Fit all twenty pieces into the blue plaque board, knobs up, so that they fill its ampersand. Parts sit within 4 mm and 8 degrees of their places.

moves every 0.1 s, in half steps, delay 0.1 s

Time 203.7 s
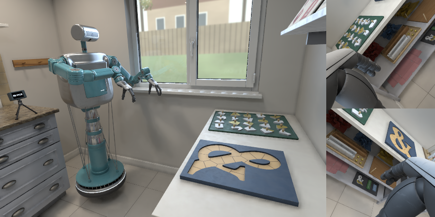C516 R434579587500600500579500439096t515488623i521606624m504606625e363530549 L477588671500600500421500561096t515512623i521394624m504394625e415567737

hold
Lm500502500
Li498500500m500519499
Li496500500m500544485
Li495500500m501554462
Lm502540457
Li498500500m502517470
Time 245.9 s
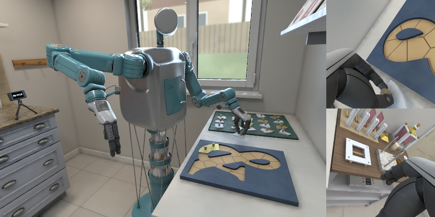C516 R456566386500600500549500413096t515488623i521606624m504606625e392499454 L604610489500600501430499572003t515466624i516442625m507455564e562582574

L487500388e546470421
L489500390e546460423
L487500392e523464411
L487500392498498500500e499468404
L487506394e489466406
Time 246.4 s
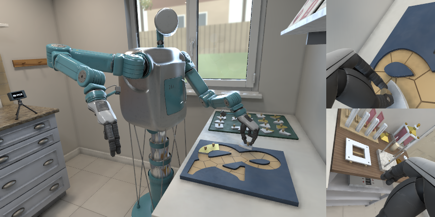C516 R456566386500600500549500413096t515488623i521606624m504606625e392499454 L600610459500600501430499571003t515466624i516442625m507455564e570575549

L487512404e500454416
L490520428e506456440
L497524454e505466460
L499524476e503482480
L500516492e504492494
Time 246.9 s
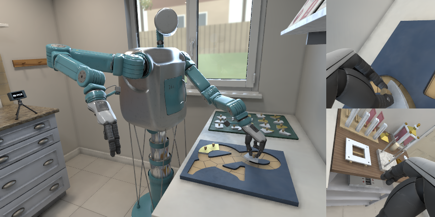C516 R456566386500600500549500413096t515488623i521606624m504606625e392499454 L598614439500600501429499571003t515466624i516442625m507455564e569564529

L500510500
hold
hold
hold
L500504500
L500510500500502500500e506496502
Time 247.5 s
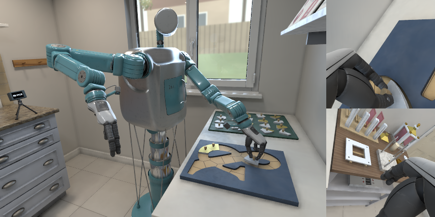C516 R456566386500600500549500413096t515488623i521606624m504606625e392499454 L598616439500600500429500571003t515466624i516442625m507455564e570563528

L500512500e510494502
L502510500e510494502
L500508500e506494500
L500508500e504494500
L500508500e504494500
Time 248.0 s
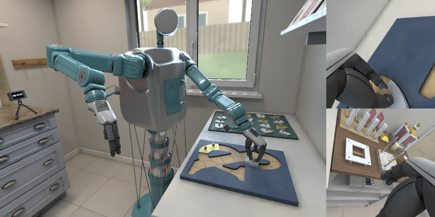C516 R456566386500600500549500413096t515488623i521606624m504606625e392499455 L598619439500600500430500571003t515466624i516442625m507455564e572562528

L500510500e506496498
L502508500e506494498
L502506500e504494500
L500504500e502496500
hold
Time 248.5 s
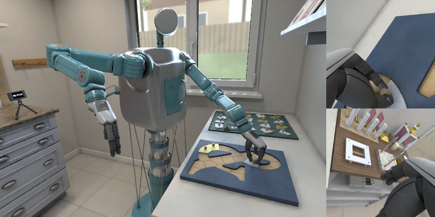C516 R456566386500600500549500413096t515488623i521606624m504606625e392499455 L598621439500600500430500571003t515466624i516442625m507455564e573560528

hold
Lt501495499i500505499
Lt500498500i500502500e506496500
Lt500501500i500499500
L500500500e508492500
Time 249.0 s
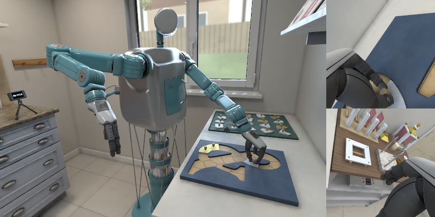C516 R456566386500600500549500413096t515488623i521606624m504606625e392499454 L598621439500600500430500571004t515466624i516441626m507455564e573560528

L500492500t500502500i500498500e512488502
L500484500t500503500i500498500e514486504
L500474500i500498500e518484503
L502466504500498502500t500501500i500498500m500500502e520486507
L506466516500496500500m500500504e525492519
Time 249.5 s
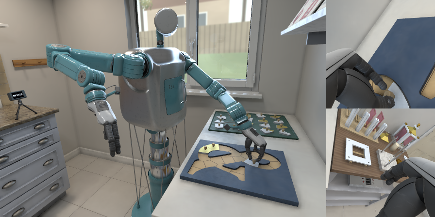C516 R456566386500600500549500413096t515488623i521606624m504606625e392499455 L598617439500600500430500571008t515470624i516438626m507455564e577557528

L511470532500494500500m499500505
L522480555500490500500i499499500
L530490575500484502500m500502505
L535498589500482502500t500501500
L537500593500480500500m500501504
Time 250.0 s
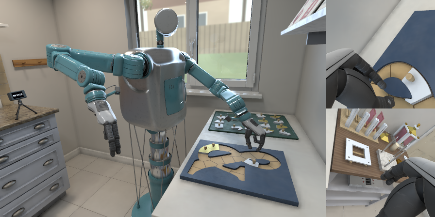C516 R456566386500600500549500413096t515488623i521606624m504606625e392499455 L603611452499600500423500564008t515470624i515436626m506457571e584558540

L537502595502480500500
L539500595502480500500m500499501
L539500597500480500500m500499501
L537502597500480500500
L537502595502480500500
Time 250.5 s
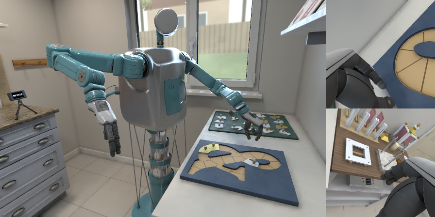C516 R456566386500600500549500413096t515488623i521606624m504606625e392499455 L613611479500600499413500548009t515470624i515436626m506457574e589561562

L539500595502480500500
L539500595500480500500
L537500595500480500500e502480576
L537500595500480500500e500474574
L537502597500480502500
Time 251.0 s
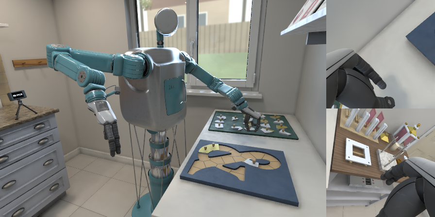C516 R456566386500600500549500413096t515488623i521606624m504606625e392499455 L624611504500600499405500531009t515470624i515436626m506457574e590558583

L537500597500480502500
L537500595502480500500
L539502595502480500500
L537506591500482500500
L532508581500484500500
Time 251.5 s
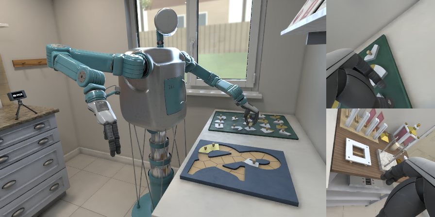C516 R456566386500600500549500413096t515488623i521606624m504606625e392499454 L634611530500600500401500513009t515470624i515436626m506457574e588551602

L526508565500486500500e493476534
L515508542e499482520
L507506520502496500500
L502504508
L502502502
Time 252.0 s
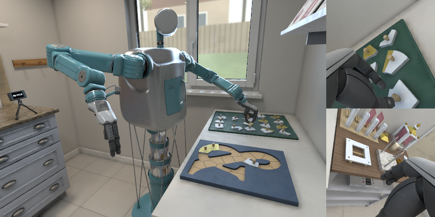C516 R456566386500600500549500413096t515488623i521606624m504606625e392499455 L638613543500600500400500505009t515470624i515436626m506456574e586546610

hold
hold
L500512498
L500526498
L500532500
L500530500
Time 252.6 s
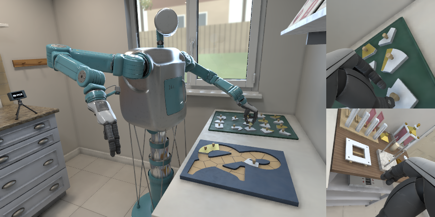C516 R456566386500600500549500413096t515488623i521606624m504606625e392499455 L639616543499600500400499505009t515470624i515436626m506456574e586548609

L500524500
L500518500t500497500i500504500
L500512500t500495500i501507500
Li501507500
L500502500t500496500i501507500
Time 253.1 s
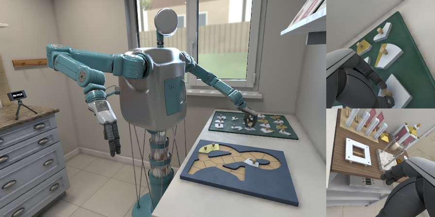C516 R456566386500600500549500413096t515488623i521606624m504606625e392499455 L639622543500600500400499505005t515468624i515439626m506456574e585550607

Lt500498499i500504498
Lt500494498i501507497m500500498
Lt501493498i501507497m500500497
Lt501492498i501507498m500500497
L500498500m500500497
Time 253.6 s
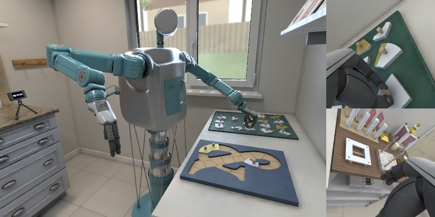C516 R456566386500600500549500413096t515488623i521606624m504606625e392499455 L639622543500600500400500505003t515467624i516443626m506456573e585551607

L500490500m500500497
L500480500
L500466498m500500497
L496456494498502500500
L489456482498510500500m500500497
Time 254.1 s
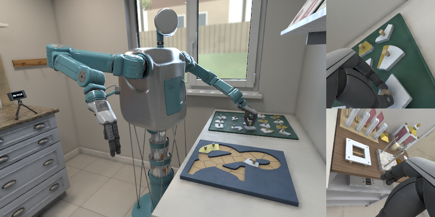C516 R456566386500600500549500413096t515488623i521606624m504606625e392499455 L639618543500600500400500505003t515467624i516442626m507456568e585549608

L483462468500518500500
L475474453500526500500
L466488439500532500500m500499498
L460496431500536500500e509508476
L460498429500536500500
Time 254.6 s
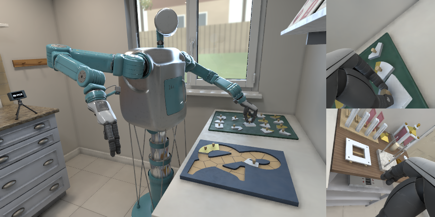C516 R456566386500600500549500413096t515488623i521606624m504606625e392499455 L633610533500600500403500523003t515467624i516442626m507456565e587548608

L460500429500536500500
L460500429500538500500
L460500429500538500500
L460500431498538500500
L460500431498538500500
